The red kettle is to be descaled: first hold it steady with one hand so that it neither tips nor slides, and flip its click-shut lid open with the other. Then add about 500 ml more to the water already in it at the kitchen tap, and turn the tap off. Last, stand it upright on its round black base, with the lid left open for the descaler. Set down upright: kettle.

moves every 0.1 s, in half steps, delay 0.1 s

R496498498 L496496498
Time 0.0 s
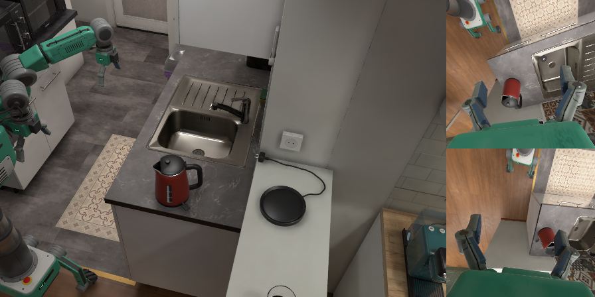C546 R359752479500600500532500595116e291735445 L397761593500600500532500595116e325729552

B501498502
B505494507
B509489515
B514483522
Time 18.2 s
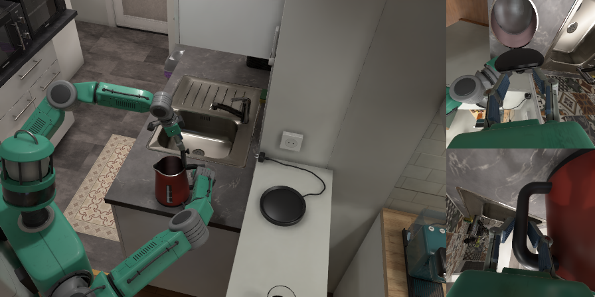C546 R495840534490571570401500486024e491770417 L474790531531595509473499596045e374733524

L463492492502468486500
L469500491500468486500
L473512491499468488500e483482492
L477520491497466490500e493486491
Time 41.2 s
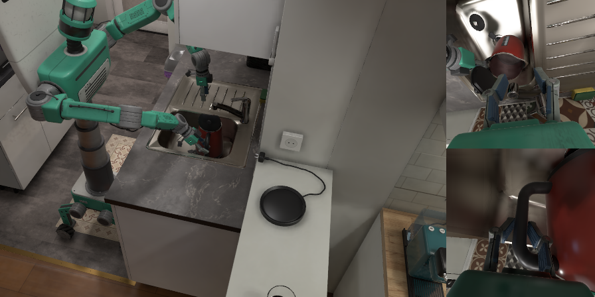C546 R500880610570571490513500599024e417790566 L494830659511599498519500598050e439738720

Le507512493
hold
hold
hold
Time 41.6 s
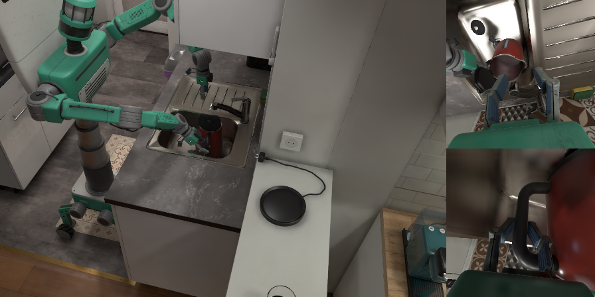C546 R500880610570571490514500599024e417790566 L494828659509600501520498598050e439738718

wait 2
L499500506
hold
L499498506
hold
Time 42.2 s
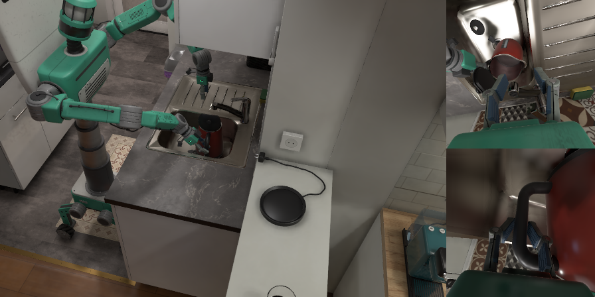C546 R500880610570571490514500599024e417790566 L494828659509600501520498598050e439738719

hold
L506498501502498496500
L516496498501494492500
L532494496500486486500
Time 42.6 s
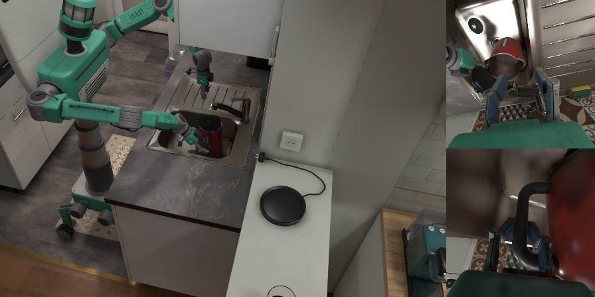C546 R500880610570571490514500599024e417790566 L495828659511599501519497598050e439738718

L546492495500480480500
L553492492499476476500e504504463
L553492492499476474500e506506461
L554492494499478474500
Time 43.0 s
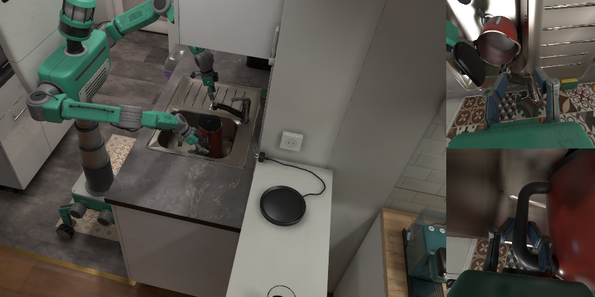C546 R500880610570571490514500599024e417790566 L506827657525597504503495600050e439737712

L556490494499478474500
L558490494499476474500
L557490492499474472500
L554494494501476474500
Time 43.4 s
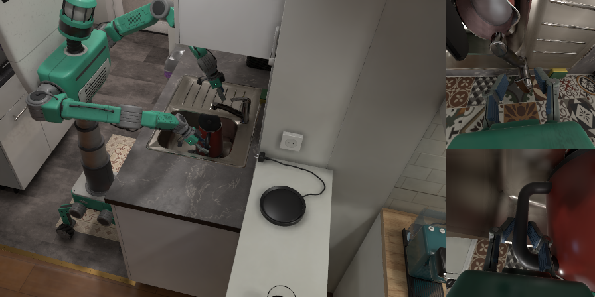C546 R500880610570571490514500599024e417790566 L519825655541591509484497599050e439737703

L548500497502482478500
L538512502500488486500e515540470
L531522505499492492500
L523530509
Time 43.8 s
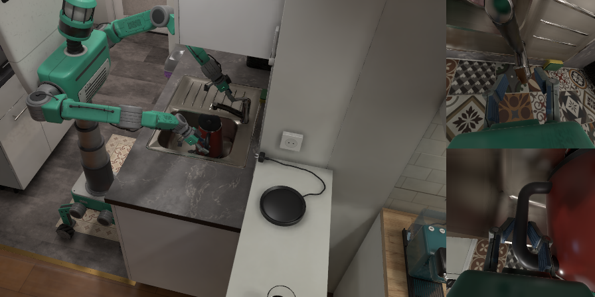C546 R500880610570571490514500599024e417790566 L529827654551585516472499596050e440741693

L519530510
L513524509
L507516505
L502504504
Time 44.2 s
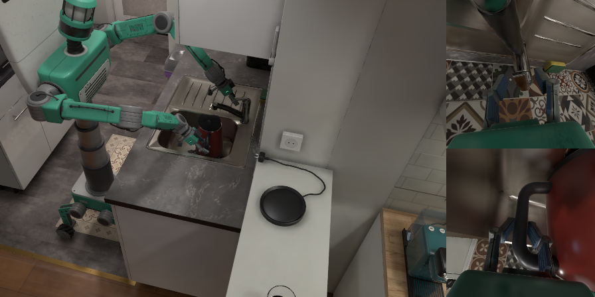C546 R500880610570571490514500599024e417790566 L533833655552584516471499596050e443748692

hold
hold
L496498504500500498460
L496498502500500498460
L496498502500500500460
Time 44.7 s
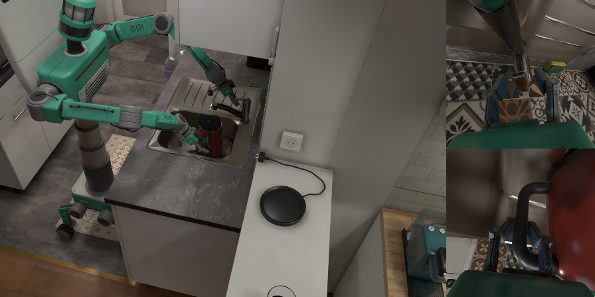C546 R500880610570571490514500599024e417790566 L534834656552584516471499596050e443749692

hold
hold
L498500502500500500461
hold
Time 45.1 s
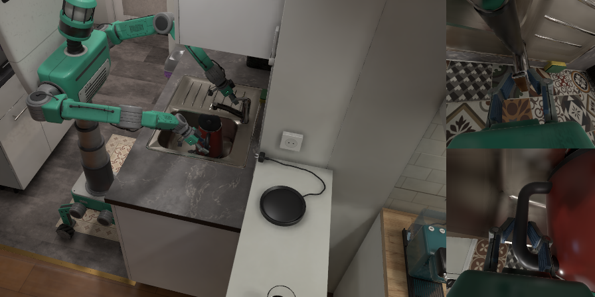C546 R500880610570571490514500599024e417790566 L533834656552584516471499596023e443749692

hold
hold
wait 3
L511476507
L523456509
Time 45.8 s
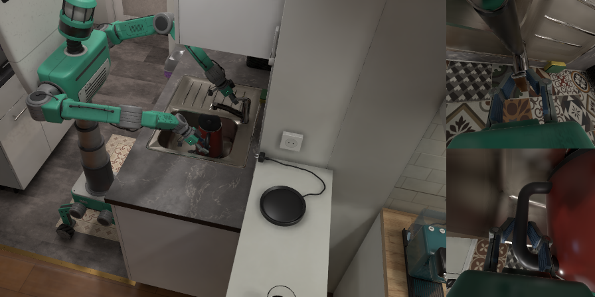C546 R500880610570571490514500599024e417790566 L533833656552584516471499596023e443749692

L527452511
L519468510
L511478507
hold
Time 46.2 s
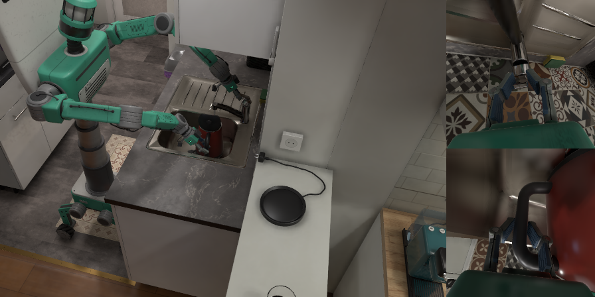C546 R500880610570571490514500599024e417790566 L538827657550585516471499596023e444750693

hold
hold
hold
hold
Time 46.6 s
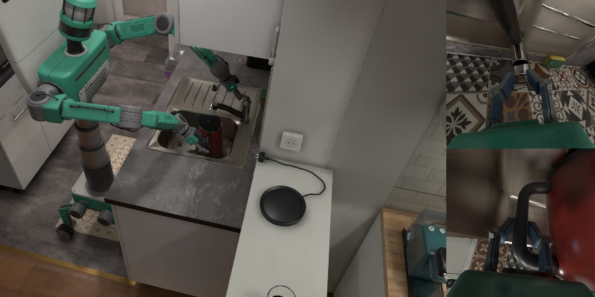C546 R500880610570571490514500599024e417790566 L538827657550585516471499596023e444750693

hold
hold
hold
hold
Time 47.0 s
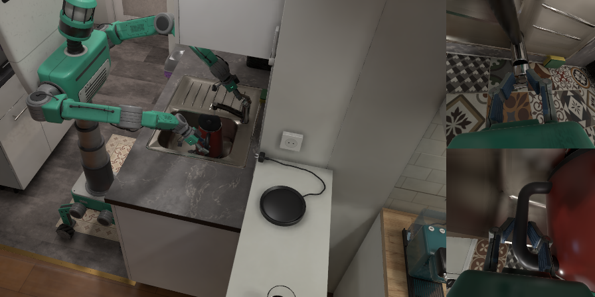C546 R500880610570571490514500599024e417790566 L538827657550585516471499596023e444750693

hold
hold
hold
hold
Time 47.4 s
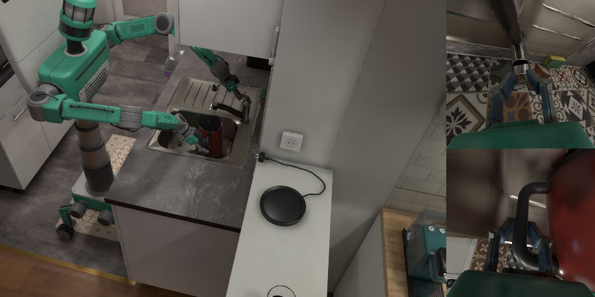C546 R500880610570571490514500599024e417790566 L538827657550585516471499596023e444750693

hold
hold
hold
hold
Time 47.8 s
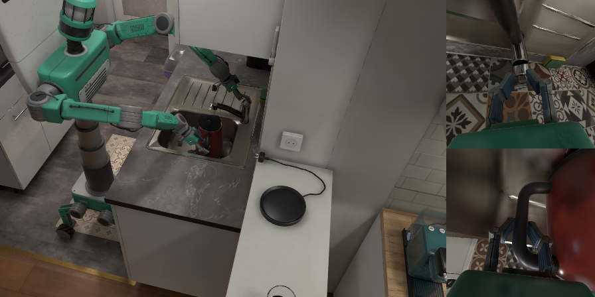C546 R500880610570571490514500599024e417790566 L538827657550585516471499596023e444750693

hold
hold
hold
hold
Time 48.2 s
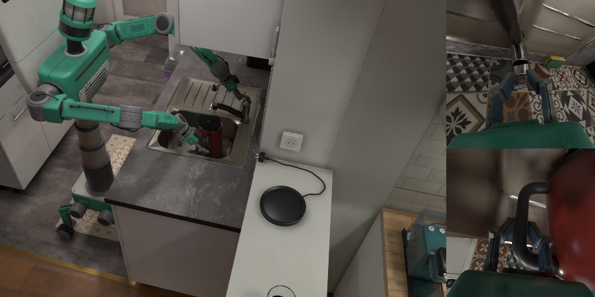C546 R500880610570571490514500599024e417790566 L538827657550585516471499596023e444750693

hold
hold
hold
hold
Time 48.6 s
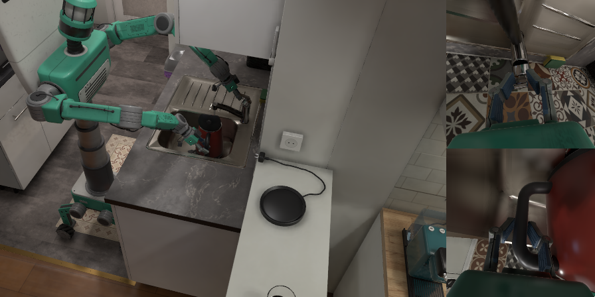C546 R500880610570571490514500599024e417790566 L538827657550585516471499596023e444750693

hold
hold
hold
hold
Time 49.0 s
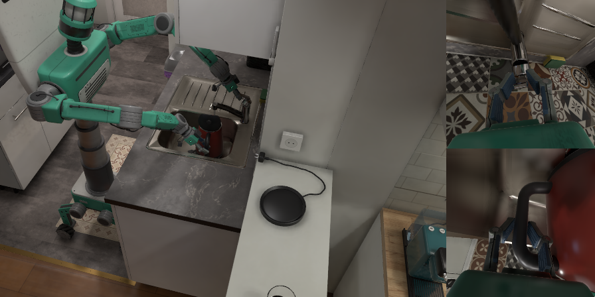C546 R500880610570571490514500599024e417790566 L538827657550585516471499596023e444750693

hold
hold
hold
hold
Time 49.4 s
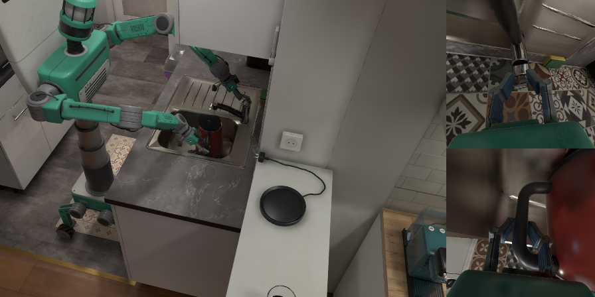C546 R500880610570571490514500599024e417790566 L538827657550585516471499596023e444750693

hold
hold
hold
hold
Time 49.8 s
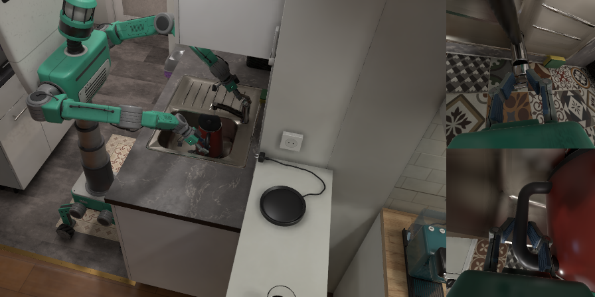C546 R500880610570571490514500599024e417790566 L538827657550585516471499596023e444750693

hold
hold
hold
hold
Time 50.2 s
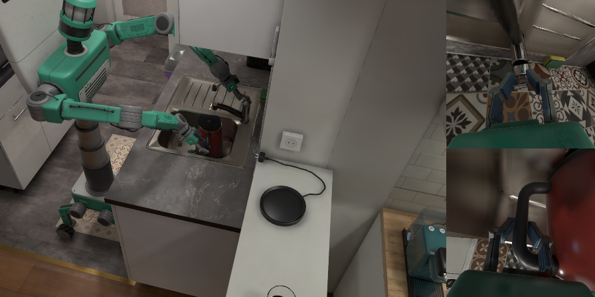C546 R500880610570571490514500599024e417790566 L538827657550585516471499596023e444750693

hold
hold
hold
hold
